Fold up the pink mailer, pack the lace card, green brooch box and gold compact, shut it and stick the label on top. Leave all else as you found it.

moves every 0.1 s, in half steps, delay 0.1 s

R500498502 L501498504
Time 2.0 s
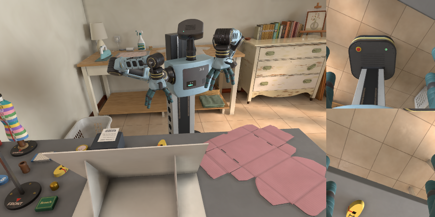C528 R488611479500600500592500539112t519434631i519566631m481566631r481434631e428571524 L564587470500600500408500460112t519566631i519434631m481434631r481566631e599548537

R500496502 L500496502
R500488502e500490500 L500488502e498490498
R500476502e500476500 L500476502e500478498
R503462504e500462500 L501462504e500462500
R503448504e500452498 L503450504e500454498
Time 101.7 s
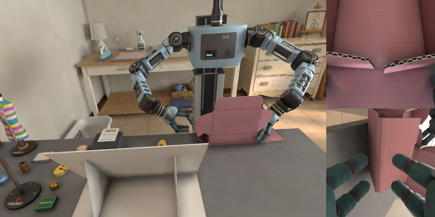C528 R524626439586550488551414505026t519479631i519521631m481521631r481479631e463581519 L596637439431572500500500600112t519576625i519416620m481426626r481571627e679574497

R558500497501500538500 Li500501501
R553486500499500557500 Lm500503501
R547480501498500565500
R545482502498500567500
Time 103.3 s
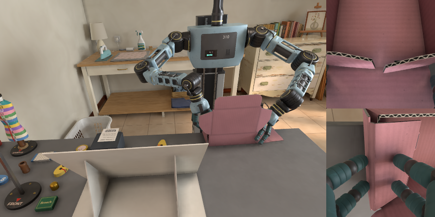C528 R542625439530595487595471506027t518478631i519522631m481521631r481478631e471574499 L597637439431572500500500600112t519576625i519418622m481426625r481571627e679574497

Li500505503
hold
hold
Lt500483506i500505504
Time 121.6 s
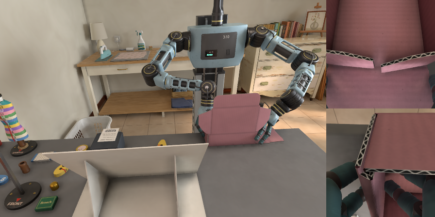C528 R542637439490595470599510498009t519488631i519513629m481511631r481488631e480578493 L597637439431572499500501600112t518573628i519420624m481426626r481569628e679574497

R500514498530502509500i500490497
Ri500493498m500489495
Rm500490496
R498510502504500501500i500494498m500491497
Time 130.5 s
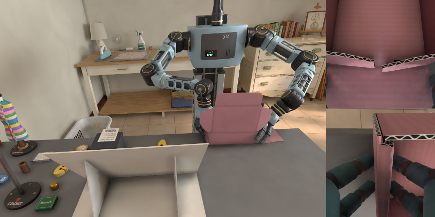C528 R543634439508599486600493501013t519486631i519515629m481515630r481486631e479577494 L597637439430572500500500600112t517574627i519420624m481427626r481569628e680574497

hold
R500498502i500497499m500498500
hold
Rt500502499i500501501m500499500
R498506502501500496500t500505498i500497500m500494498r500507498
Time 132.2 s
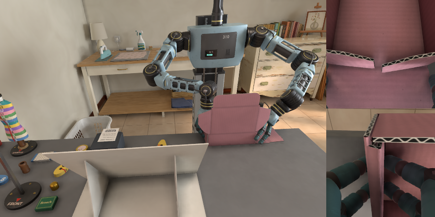C528 R542637439492599486600508499004t519489630i519509627m481509628r481489630e484577490 L597637439431572500500500600112t518574627i519421624m481427626r481569628e679574497

hold
Rt500510495i500494498m500492497r500518491
hold
R500506502
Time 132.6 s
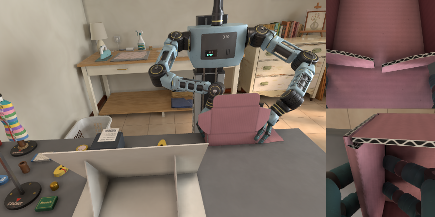C528 R542638439478597486598522498004t519489630i519509627m481508628r481488630e490577487 L597637439431572500500500600112t518574627i519421624m481427626r481569628e679574497

hold
R500504502501500494500
R498500502500498480500
R496496503500496469500
R494496501499494464500
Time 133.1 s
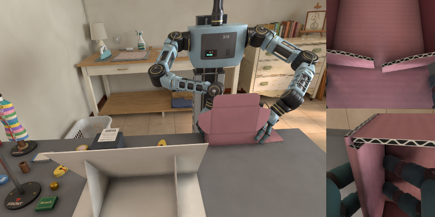C528 R542638439481597486598519498004t519489630i519509627m481508628r481488630e489577488 L597637439431572500500500600112t518574627i519421624m481427626r481569628e679574497

R496496501500496467500
Rt500508497i500495499m500494499r500515493
Rt500506498i500497500m500496499r500512495
R500498502t500507498i500495499m500494498r500513494
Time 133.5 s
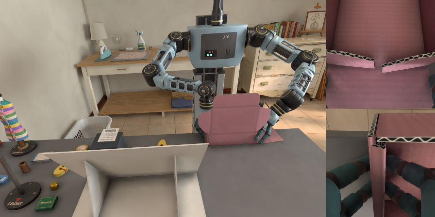C528 R542637439499599486600501500004t519489629i519510628m481510629r481489630e482577492 L597637439431572500500500600112t518574627i519421624m481427626r481569628e679574497

Rt500508497i500492497m500491496r500515493
Rt500510496i500490496m500489496r500517492
Rt500494500i500503499m500489495
Rt500495499r500513494
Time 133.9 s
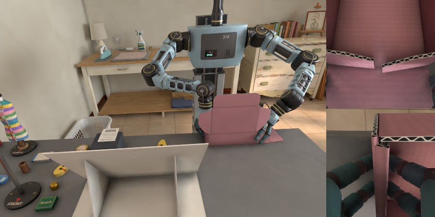C528 R542637439500599486600500500004t519490630i519510628m481510629r481490630e481577493 L597637439431572500500500600112t518574627i519421624m481427626r481569628e679574497

Rt500496498
Rt500495499i500503499
Rt500498501i500504500m500492497
Ri500505501
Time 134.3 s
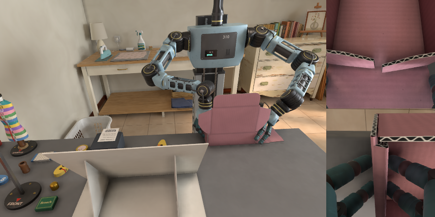C528 R542637439500599486600500500014t519484628i519514627m481510629r481489630e481577493 L597637439431572500500500600112t518574627i519421624m481427626r481569628e679574497

Ri500505501r500508496
hold
hold
hold
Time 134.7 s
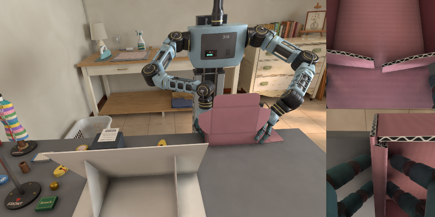C528 R542637439500599486600500500019t519483630i519519628m481509629r481488630e481577493 L597637439431572500500500600112t518574627i519421624m481427626r481569628e679574497

R500496500510500500500
R500494500518500499500
R500494498524500500500
R500494498524500500500
R500496498518500501500
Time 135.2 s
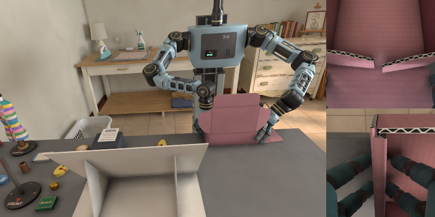C528 R542637439500600494600500500019t519483630i519519628m481509629r481488630e483577491 L597637439431572500500500600112t518574627i519421624m481427626r481569628e679574497

hold
hold
hold
hold
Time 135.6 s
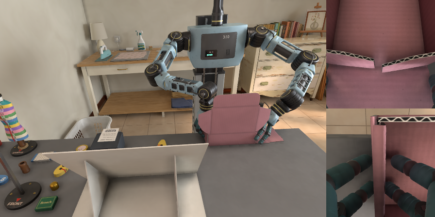C528 R542636439500600502600500500020t519483630i519519628m481509629r481488630e485577489 L597637439431572500500500600112t518574627i519421624m481427626r481569628e679574497

Rt500490501i500506502
Rt500487503i500508502
Rt500486503
Rt500486501i500508501
Rt500486501i500508501
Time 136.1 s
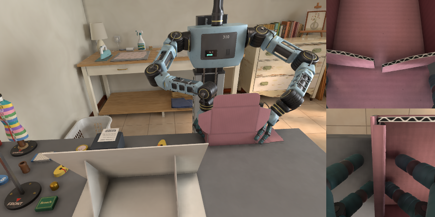C528 R542636439500600502600500500039t519470633i519526630m481509629r481488630e485577489 L597637439431572500500500600112t518574627i519421624m481427626r481569628e679574497

Rt500486500i500508501
Rt500486499i500508501
Rt500486498i500508500
Rt500486498i500508500
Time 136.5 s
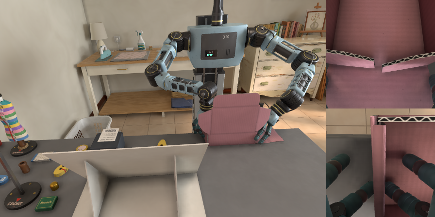C528 R542636439500600502600500500065t519453633i519534631m481509629r481488630e485577489 L597637439431572500500500600112t518574627i519421624m481427626r481569628e679574497

Rt500486497i500508500
Rt500486496i500508500
hold
hold
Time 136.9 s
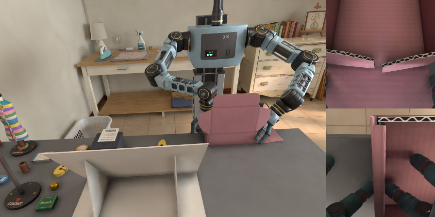C528 R542636439500600502600500500088t519438630i519542631m481509629r481488630e485577489 L597637439431572500500500600112t518574627i519421624m481427626r481569628e679574497

hold
Rt500502502i500504500
Rt500495499i500506500
Rt500493498i500508499
Rt500490496i500508499
